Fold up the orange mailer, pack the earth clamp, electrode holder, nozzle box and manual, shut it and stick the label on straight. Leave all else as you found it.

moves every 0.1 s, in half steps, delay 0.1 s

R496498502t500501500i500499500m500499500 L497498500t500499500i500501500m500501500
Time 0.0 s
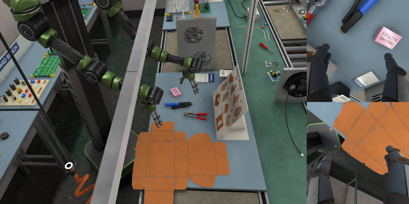C544 R465787515500600500565500424126t500425646i512574647m488574647e398707533 L528810603500600500435500576126t500575645i512426647m488426647e460728616

R498506490498496496500 L496498489497508497500
R503518471492488491500 L498500472492522494500
R503530444486472483500 L494498442487540491500
R499534421481454476500 L490492410480558486500
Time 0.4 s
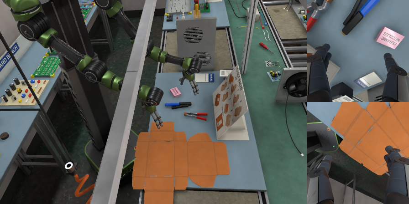C544 R466790511504600497569495428126t500426646i512572647m488572647e399706532 L528810599502600497443504582126t500574645i512427647m488427647e458729615

R485528406475440474500 L481478381477572483500
R472514400472428474500 L471466362477580481500
R455500401468424478500 L463454353477582478500
R446486406467422483500 L458446352480580475500
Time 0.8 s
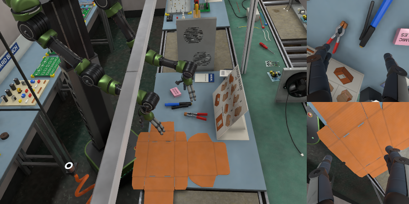C544 R463793495522597488588475460126t500426646i512573647m488573647e390715531 L525806578507598482482519597126t500574645i512427647m488427647e449733612

R439480408464422487500 L454442353481576470500
R436474411459422489500 L453440355480572468500
R436472411457422492500 L450440355480568465500
R436470414456424494500 L450438355480564462500
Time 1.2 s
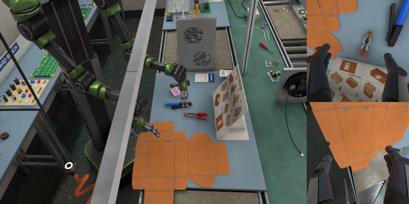C544 R456790482534592482594465501126t500426646i512573647m488573647e379724533 L519798556512594470521527594126t500574645i512427647m488427647e441735611

R435468416454426495500 L448438358480562462500
R437468420454430495500 L448436361481558460500
R443470431456438496500 L451444379481550463500
R453474444463450497500 L459452400485540469500
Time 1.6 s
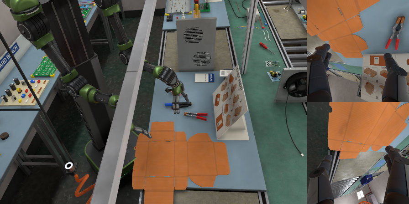C544 R445785466547585476581469551126t500426646i512573647m488573647e361734538 L510787530520586453561527575126t500574645i512427647m488427647e433737610

R467482461473466498500 L472466431487526478500
L484482463492514488500
L493492486
R497498500497498500500
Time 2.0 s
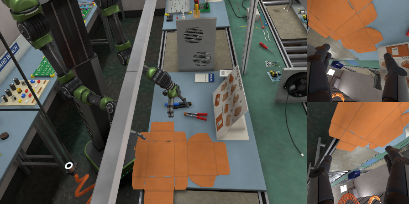C544 R441782461552581474572475565126t500426646i512573647m488573647e356736540 L507783521522582447571524566126t500574645i512427647m488427647e431737609

hold
hold
hold
hold
R497498503 L497498503
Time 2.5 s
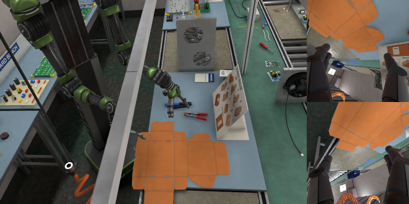C544 R441782461552581473572476566126t500426646i512573647m488573647e356736540 L507782521522581446571524566126t500574645i512427647m488427647e431738609

L497498503
hold
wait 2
B501496504
B503488510
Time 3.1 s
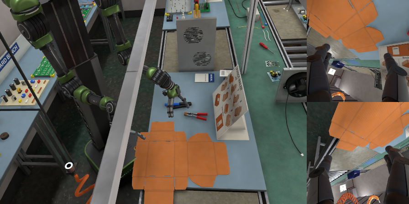C544 R441782461552581473571476566126t500426646i512573647m488573647e356736540 L507782522522581446571524566126t500574645i512427647m488427647e430738609

B506480517
B509472524
B511465530
B513459535
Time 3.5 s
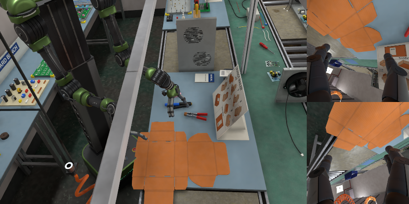C544 R445782457553581477567476571126t500426646i512573647m488573647e354736530 L506782522526581448566524571126t500574645i512427647m488427647e424738604

L496498499 B515453540
B517448545
B519443550
B520440553
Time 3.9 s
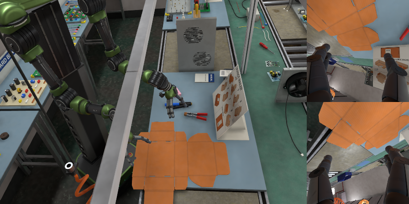C544 R452782451556581483558476578126t500426646i512573647m488573647e354736515 L505782522531581451558524578126t500574645i512427647m488427647e416738596

B521437556
B522435557
B523433558
B523433559
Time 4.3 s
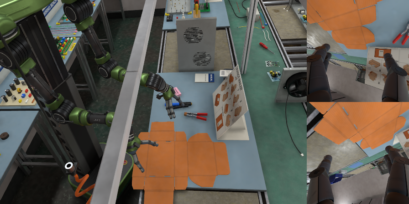C544 R465782442558581494542476587126t500426646i512573647m488573647e357736484 L504782522540581458542524587126t500574645i512427647m488427647e400738576

B523433559
B522435557
B521438554
B520441552
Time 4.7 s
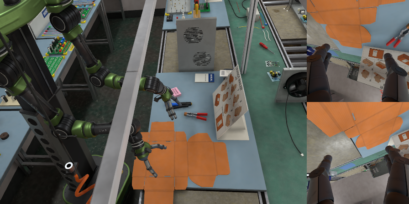C544 R478783436558581505526476593126t500426646i512573647m488573647e364736459 L502782522547581466526524593126t500574645i512427647m488427647e391738557

B518445548
B516450544
B514455539
B513461534
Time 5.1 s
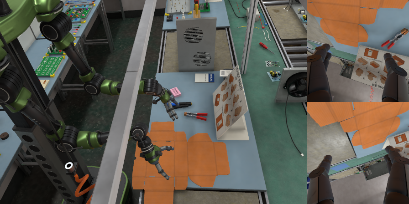C544 R488783433557581512515476596126t500426646i512573647m488573647e371736444 L501782521551581472515524596126t500574645i512427647m488427647e387738545

B510468528
B508475522
B505482515
B503491508
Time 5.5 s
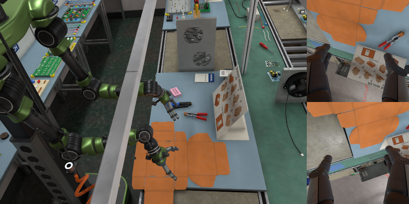C544 R495783432556581516507476597126t500426646i512573647m488573647e379736432 L501782521553581476507524597126t500574645i512427647m488427647e385738533

hold
hold
hold
hold
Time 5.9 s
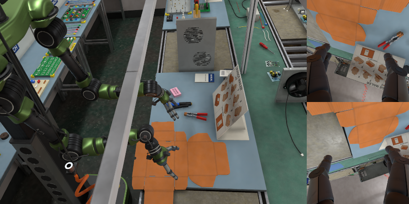C544 R495782433556581516506476597126t500426646i512573647m488573647e379736431 L501782522553581476506524597126t500574645i512427647m488427647e385738533

hold
hold
hold
hold
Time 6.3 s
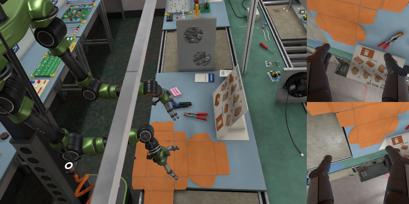C544 R495783433556581517506476597126t500426646i512573647m488573647e379736431 L501782522553581476506524597126t500574645i512427647m488427647e385738533

hold
hold
R497504500e504506501 L497506500e503506500
R498518499e504518501 L498518499e504518498
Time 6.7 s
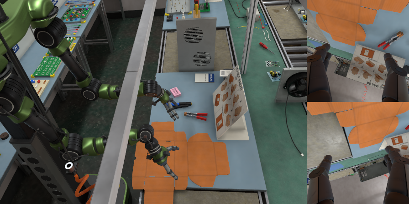C544 R495783433556581516506476597126t500426646i512573647m488573647e379736431 L501783522553581476506524597126t500574645i512427647m488427647e385738533

R498536499e504534501 L498536499e504534498
R498552499e503546500 L498550499e503546500
R497562500e503552500 L497562500e503552500
R497562500e503554500 L499560502e503554500
